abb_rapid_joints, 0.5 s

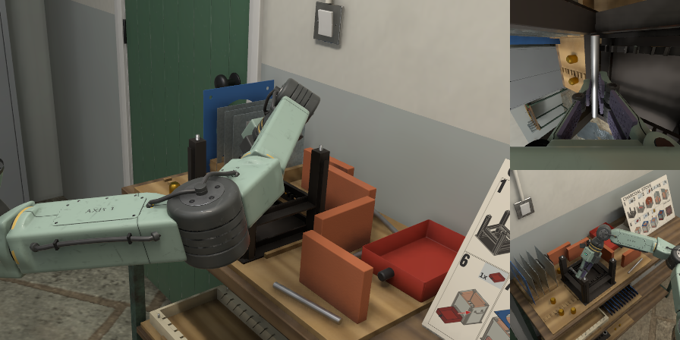R joints 54 100 -81 87 -50 76 37, 781 56 113, 4 62 -78, -5 -78 -62, 11. Torso joints 604. Base. Camera 60 -813 600, 61 69 -39, 76 -64 4
MoveAbsJ [54.4,100.0,-80.8,87.2,-49.9,75.8,36.7], vmax, fine, tool0;
g_MoveTo 10.8;
Set_torso [604.4];
Set_base [0.0,0.0,0.0];

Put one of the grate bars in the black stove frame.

MoveAbsJ [54.7,98.9,-81.8,88.2,-50.9,74.6,36.4], vmax, fine, tool0;
g_MoveTo 0.1;
